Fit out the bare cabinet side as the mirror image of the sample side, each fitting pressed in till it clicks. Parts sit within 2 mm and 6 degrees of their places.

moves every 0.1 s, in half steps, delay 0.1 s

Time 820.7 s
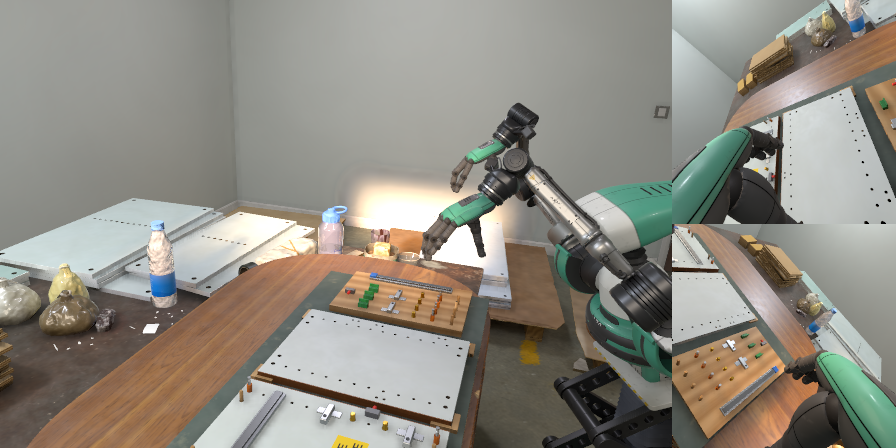C519 R601592588501600500400501497096t515488623i521606624m504606625r487607622l472604602e656601643 L565602498500600500600500502096t515512623i521394624m504394625r487393622l472396602e640602449

hold
R502496500 L502496500
R504488500e494496499 L504488500e496498504
R504478498e492488497 L504476500e493494505
R506468499500500502500e494476497 L504466500500500502500e495484506
R506462501e500468498 L504460500e499474508
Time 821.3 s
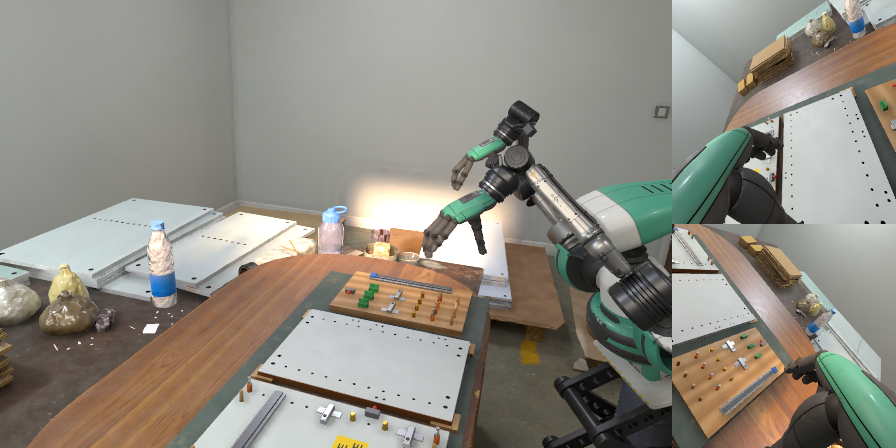C519 R601590588500600499400500497096t515488623i521606624m504606625r487607622l472604602e655600642 L566599498499600501600501502096t515512623i521394624m504394625r487393622l472396602e639601449

R504454500e500460496 L504452500e501468510
R502446500e501454492 L504446500e503462514
R500444500e501452490 L502444500e502458516
R500448500e505452492 L500448500e505458515
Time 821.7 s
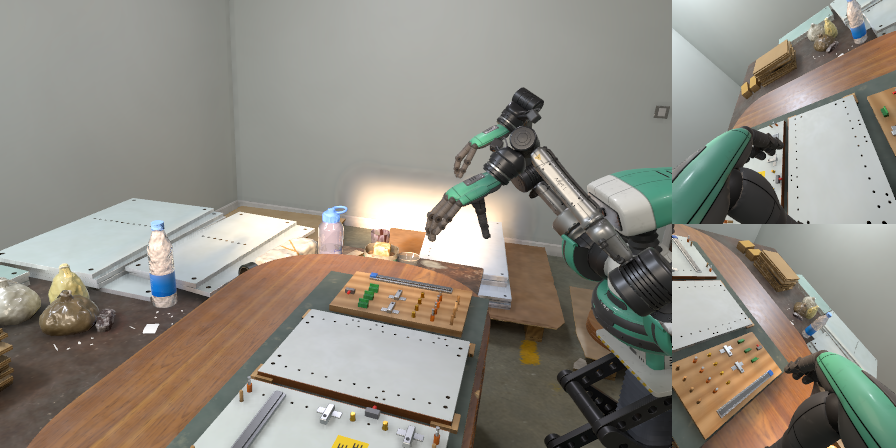C519 R602579588499600499400499497096t515488623i521606624m504606625r487607622l472604602e655590641 L567588498499600501600501502096t515512623i521394624m504394625r487393622l472396602e639593453

R500454500e508454497 L500454500e507458511
R500456500e510456499 L500458500e509458509
R500458500e508458497 L502456500e507460509
R500458500e506458499 L500458500e507460509
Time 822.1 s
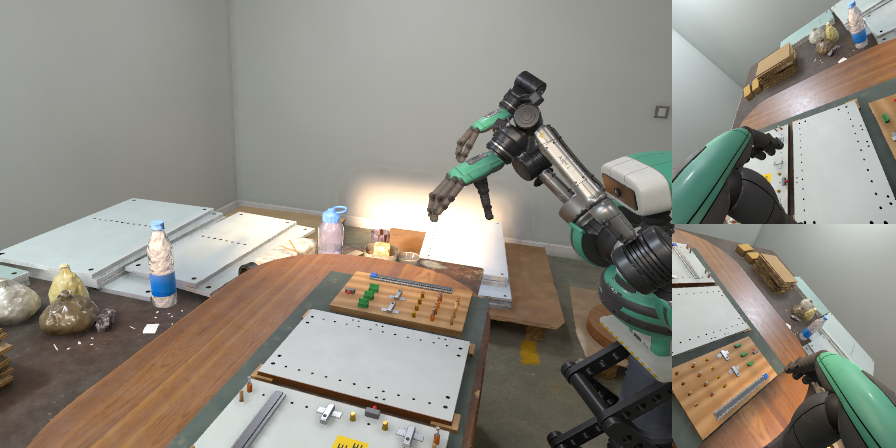C519 R602569588500600499400500497096t515488623i521606624m504606625r487607622l472604602e656580640 L567579498499600500600501502096t515512623i521394624m504394625r487393622l472396602e641584455

R500456500e508456499 L500458502e507458509
R500454500e508452497 L500454500e509456509
R500452498e508452497 L500452500e507456511
R500452498e507454495 L500452500e507456513
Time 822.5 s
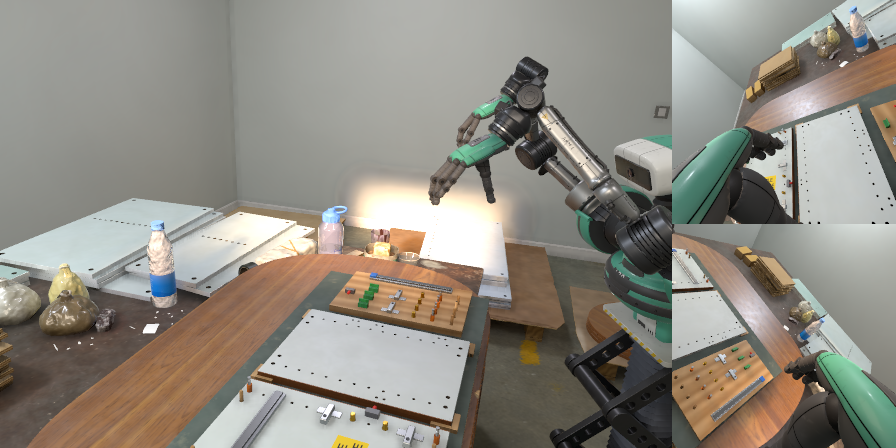C519 R602561588500600499400500497096t515488623i521606624m504606625r487607622l472604602e658573639 L567570498499600500600501502096t515512623i521394624m504394625r487393622l472396602e642577457

R500454500e506456497 L498456500e507456511
R498456502e506456497 L498458500e507458511
R498458500e506456497 L498458500e507458511
R500460500e506458497 L500458502e505460511
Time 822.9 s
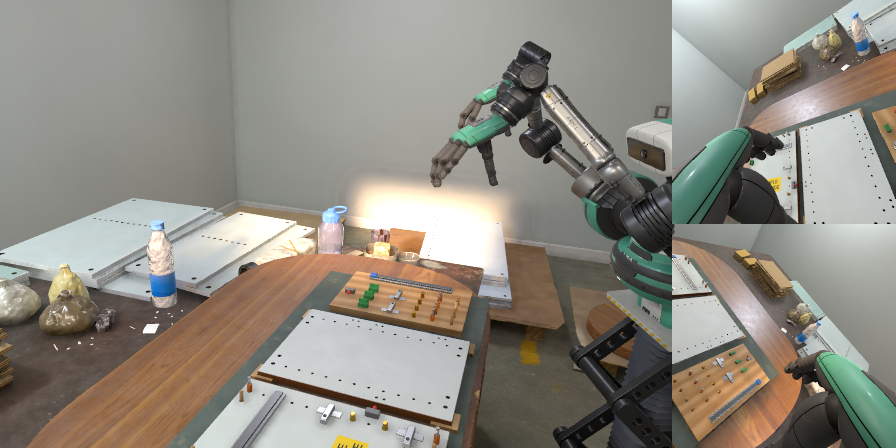C519 R602551588500600499400500497096t515488623i521606624m504606625r487607622l472604602e659562638 L566560498499600500600501502096t515512623i521394624m504394625r487393622l472396602e643566460

R500458500e504458496 L500456500e505460511
R500454500e504456496 L500456500e505458511
R498456500e504456496 L500458500e505458509
R498460500e504458496 L498460500e505460509
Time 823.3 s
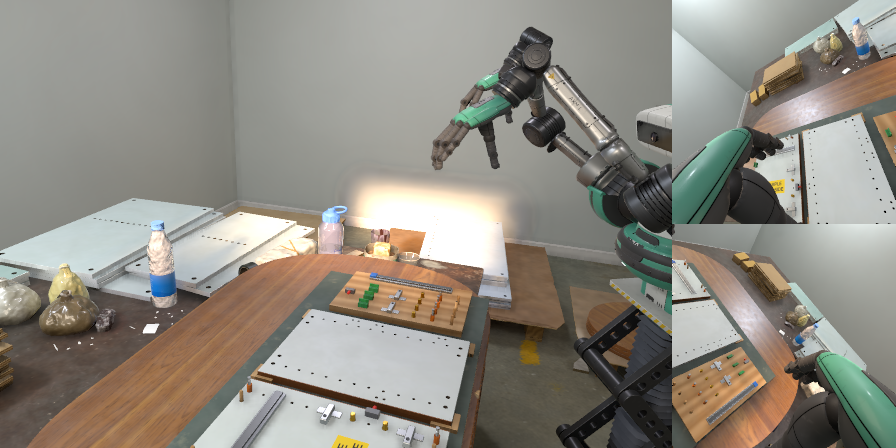C519 R602543588500600499400500497096t515488623i521606624m504606625r487607622l472604602e660555637 L566552498499600501600501502096t515512623i521394624m504394625r487393622l472396602e644560462

R500460500e502460496 L498460500e503460510
R500460500e502460496 L498458500e503460510
R500460500e502460496 L500460500e503462510
R498464500e502462498 L500466500e501466508
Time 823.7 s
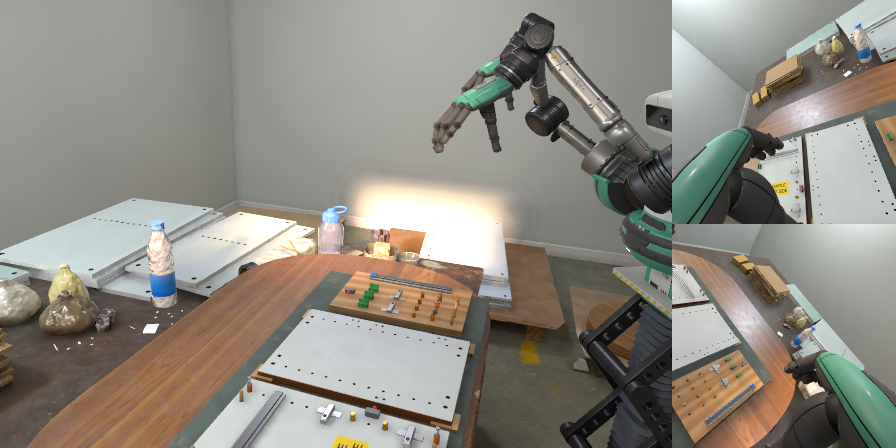C519 R601534588500600499400500497096t515488623i521606624m504606625r487607622l472604602e661545637 L566543498499600501600501502096t515512623i521394624m504394625r487393622l472396602e645550465

R498464500500500498500e500464498 L500464500e501466508
R498462500e500462498 L500462500e501464508
R500462500e500462498 L498462500e501464508
R500464500e498464500 L500464500500500498500e499466510
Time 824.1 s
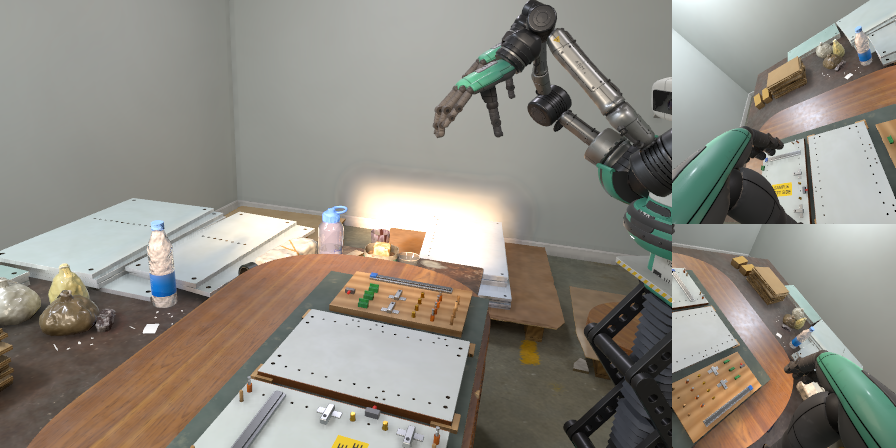C519 R601528588500600499400500497096t515488623i521606624m504606625r487607622l472604602e661539636 L566537498499600500600501502096t515512623i521394624m504394625r487393622l472396602e646545466

R500466500e500464502 L500466500e497468506
R498472500e500468504 L500474500e496476502
R498484500e498482502 L498484500e496488502
L498494500e495498506
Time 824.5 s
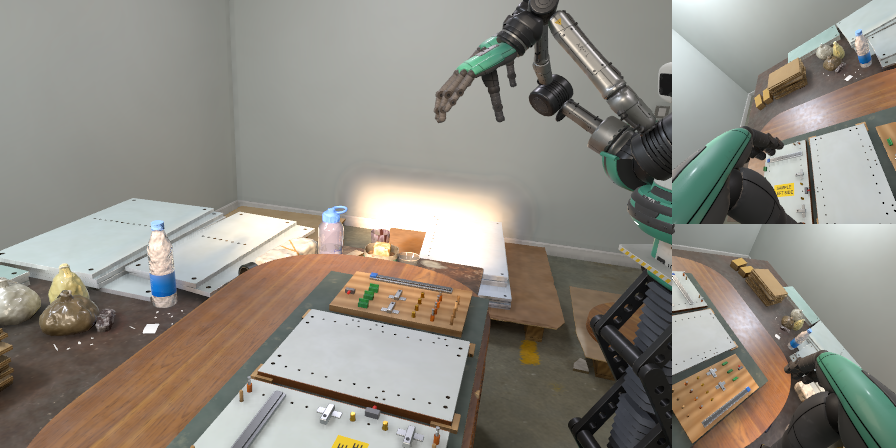C519 R601521588500600500400500497096t515488623i521606624m504606625r487607622l472604602e661532636 L566530498499600501600500502096t515512623i521394624m504394625r487393622l472396602e645538467

hold
R500498500
hold
hold
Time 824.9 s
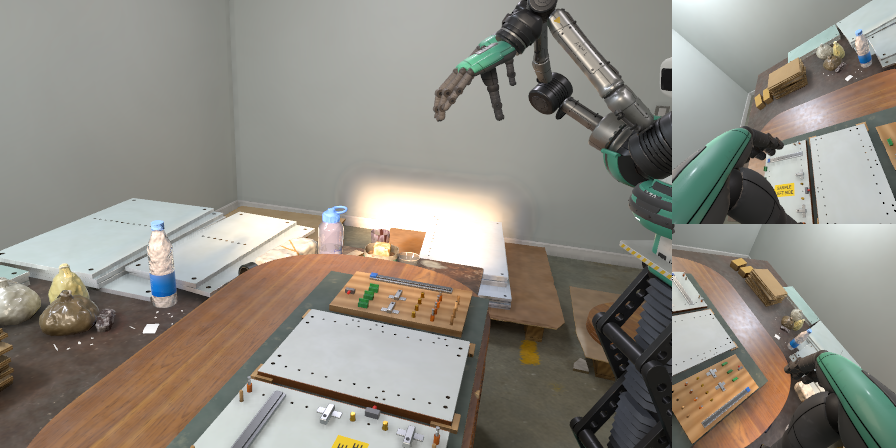C519 R600521588501600500400501497096t515488623i521606624m504606625r487607622l472604602e660531637 L565530498500600501600500502096t515512623i521394624m504394625r487393622l472396602e644538467

hold
B501501501
B504504503
B510508506
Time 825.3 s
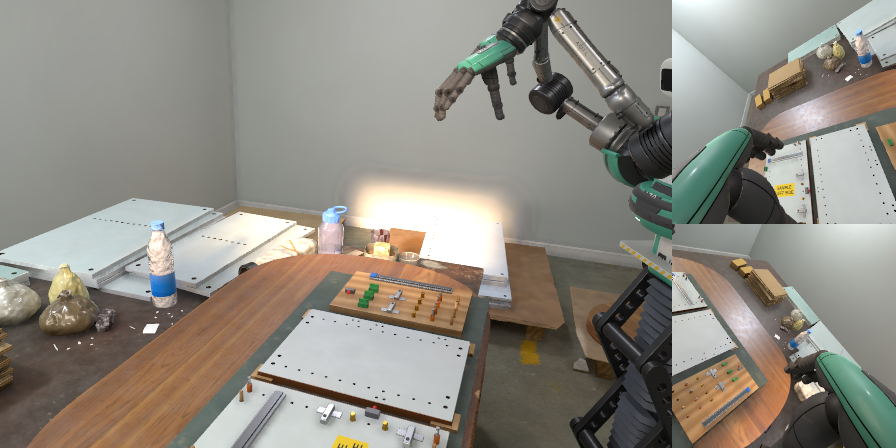C519 R601520588500600500400500497096t515488623i521606624m504606625r487607622l472604602e660531636 L565530498500600501600500502096t515512623i521394624m504394625r487393622l472396602e644538467

B516513509
B523519513
B528524517
B532527519
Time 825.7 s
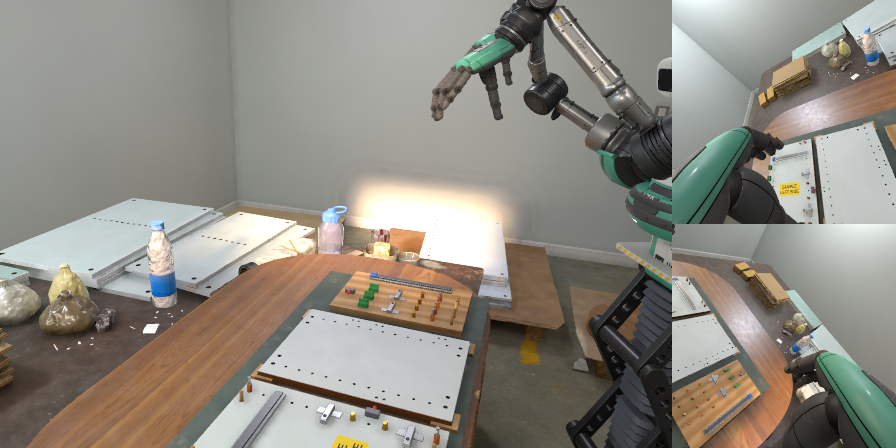C519 R593520579500600499400500494096t515488623i521606624m504606625r487607622l472604602e648531627 L560529488499600500600501505096t515512623i521394624m504394625r487393622l472396602e639538457

B535530521
B537532523
B539534524
B540534524
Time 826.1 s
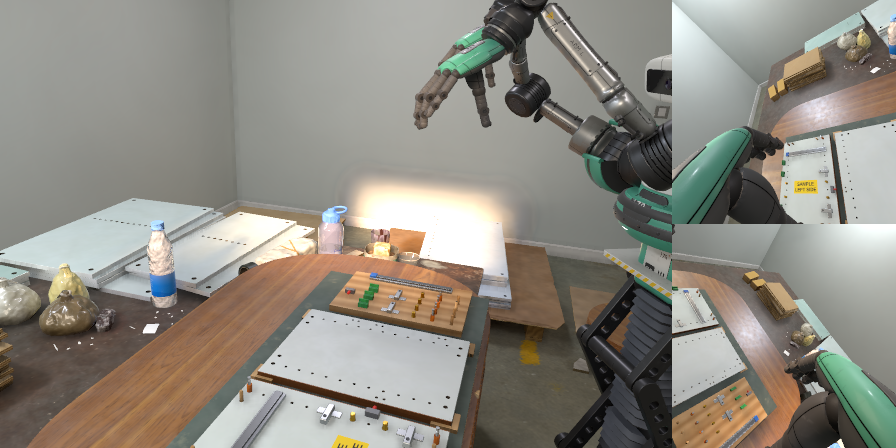C519 R578520561501600500401500489096t515488623i521606624m504606625r487607622l472604602e634531614 L550530468500600500599500511096t515512623i521394624m504394625r487393622l472396602e632538444

B540534524
B538533524
B536531522
B533528520
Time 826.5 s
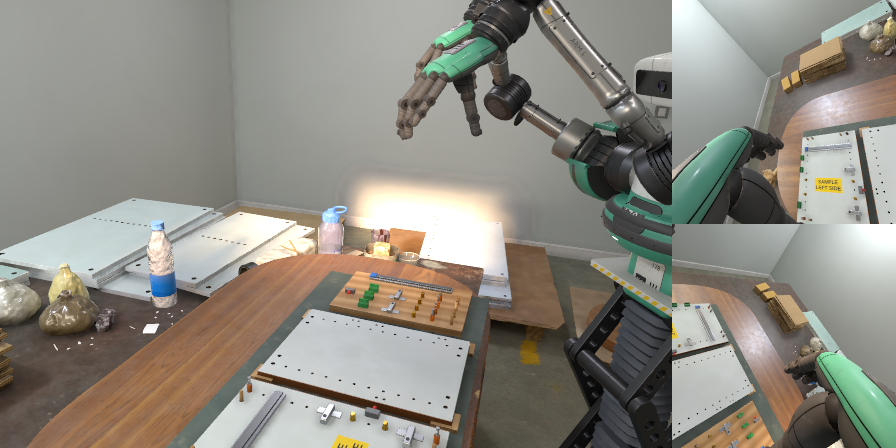C519 R559520534501600500402501481096t515488623i521606624m504606625r487607622l472604602e609531590 L538530440500600501598500518096t515512623i521394624m504394625r487393622l472396602e621538420

B528524517
B523520514
B518515511
B512510508
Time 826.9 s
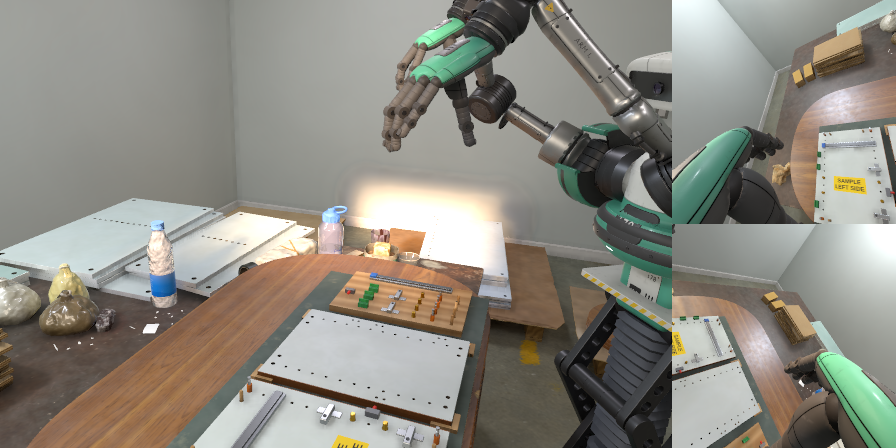C519 R549520517501600500403501477096t515488623i521606624m504606625r487607622l472604602e597531576 L532530422500600501597500523096t515512623i521394624m504394625r487393622l472396602e616538408

B506505504
hold
hold
hold
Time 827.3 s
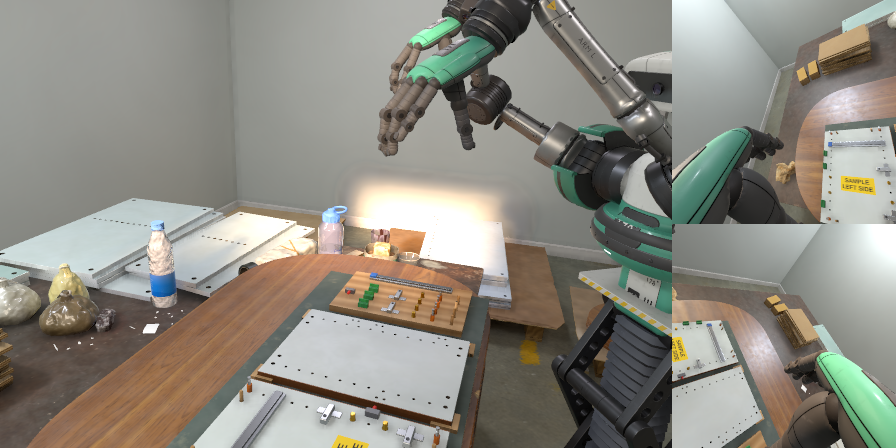C519 R547520513501600500403501476096t515488623i521606624m504606625r487607622l472604602e595531574 L531530418500600501597500524096t515512623i521394624m504394625r487393622l472396602e616538406

hold
hold
hold
hold
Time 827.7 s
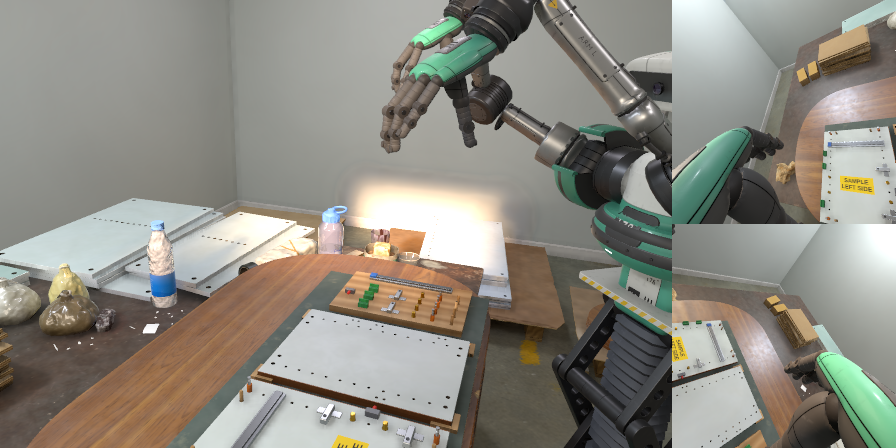C519 R547520514500600500403500476096t515488623i521606624m504606625r487607622l472604602e595531574 L532529419499600500597500524096t515512623i521394624m504394625r487393622l472396602e616538406

hold
hold
hold
Ri498500500m500487500r500495501
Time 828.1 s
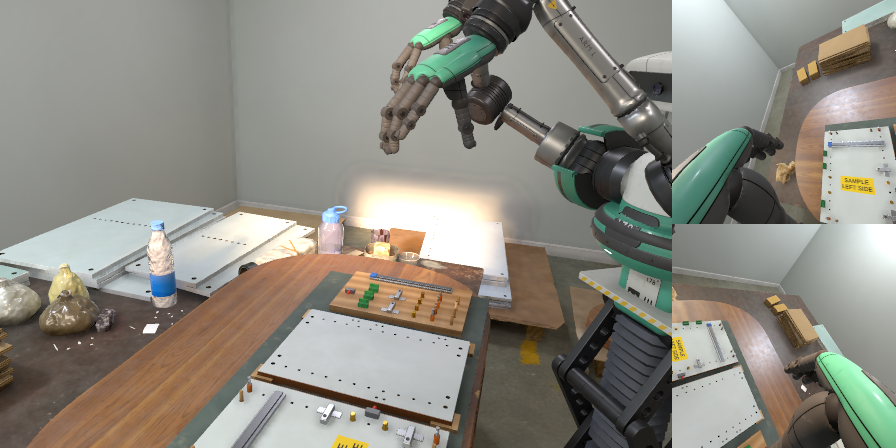C519 R547520514501600500403500476096t515488623i521606624m504606625r487607622l472604602e595531574 L532530418500600500597500524096t515512623i521394624m504394625r487393622l472396602e616538406

Ri496500500m500461491r500472499l501485506
Ri495500500m501444468r501440477l505454502
Rm502454454r502442452l507437477
Ri498500500m502478461r505468448l506454454
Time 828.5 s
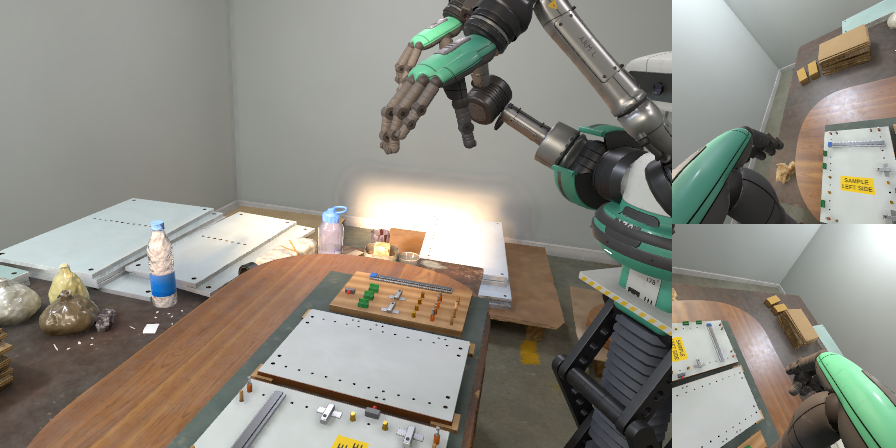C519 R547520514501600500403500476082t515488623i517606624m504566614r485573619l473584609e595531574 L532530418500600500597500524096t515512623i521394624m504394625r487393622l472396602e616538406

Rl504483460
Rm501499493r500500489l501499481
Rm500500498l500501494
Rr500500499l501500496
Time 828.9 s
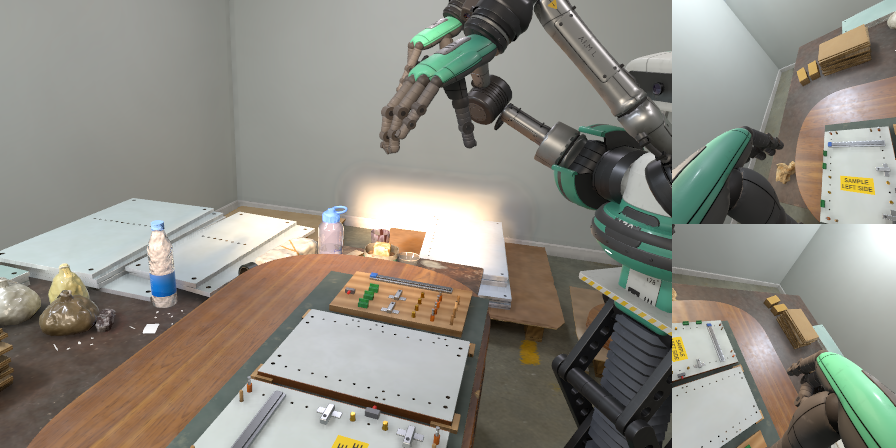C519 R547520514501600500403500476072t515488623i515605624m506544575r490540567l478539564e595531574 L532529419499600500597500524096t515512623i521394624m504394625r487393622l472396602e616538406

R500502496498500500500
R501506492492498497500
R502512484487498493500
R501518476481498488500
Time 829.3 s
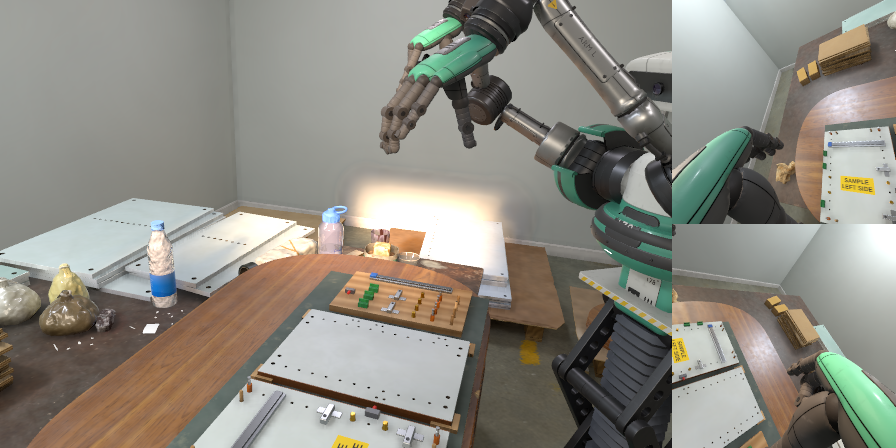C519 R547521513501600498403501476072t515488623i515606624m506544575r490540566l479539560e595532575 L532529418500600500597500524096t515512623i521394624m504394625r487393622l472396602e616538406

R501522470475498485500
R504526462468498481500e495522512
R509526457460498476500e496526516
R513524453455500469500e494532515
